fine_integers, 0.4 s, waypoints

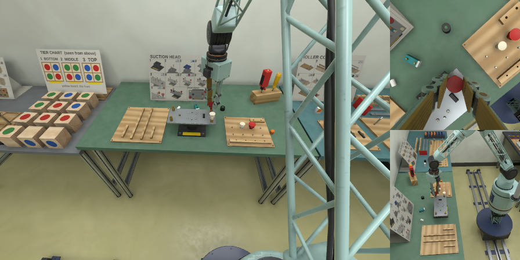R 775 156 145, -1 0 -100, -77 -64 1, 37. Camera 60 214 674, 69 3 -72, 5 -100 0
77464,15626,14492,28452,-13261,-208,3659

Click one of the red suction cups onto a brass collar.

77464,15627,14490,28496,-13279,-82,4989
